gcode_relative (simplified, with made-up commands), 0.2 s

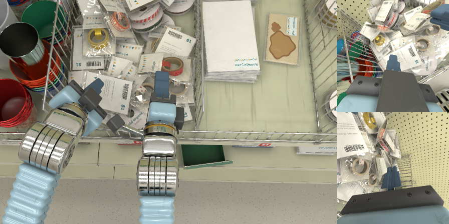R 669 -70 1040, 96 0 -27, 27 -14 95, 2. L 655 72 1025, 75 -16 -64, -57 -66 -50, 0. Camera 371 -88 1733, 31 0 -95, 2 -100 0

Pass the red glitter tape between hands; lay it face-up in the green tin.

T1 G91 G1 X-22.7 Y4.5 Z11.9 A0.0 B0.0 C0.0 S3.9
T2 G91 G1 X-34.0 Y2.4 Z5.8 A0.0 B-0.4 C-1.8 S0.0
